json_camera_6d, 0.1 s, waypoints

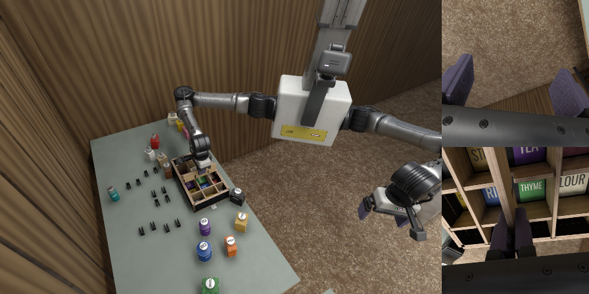R -94 113 1096, -4 73 68, -49 -61 63, 5. L 477 208 687, 0 72 70, -97 -16 16, 94. Camera 961, 0 -72 -70
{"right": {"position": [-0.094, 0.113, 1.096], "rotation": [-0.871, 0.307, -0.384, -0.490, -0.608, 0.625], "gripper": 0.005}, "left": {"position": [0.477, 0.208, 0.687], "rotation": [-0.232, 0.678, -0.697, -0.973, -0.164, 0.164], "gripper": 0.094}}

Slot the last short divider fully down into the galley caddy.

{"right": {"position": [-0.093, 0.120, 1.103], "rotation": [-0.876, 0.299, -0.377, -0.480, -0.611, 0.629], "gripper": 0.000}, "left": {"position": [0.478, 0.208, 0.687], "rotation": [-0.232, 0.678, -0.697, -0.973, -0.163, 0.164], "gripper": 0.094}}
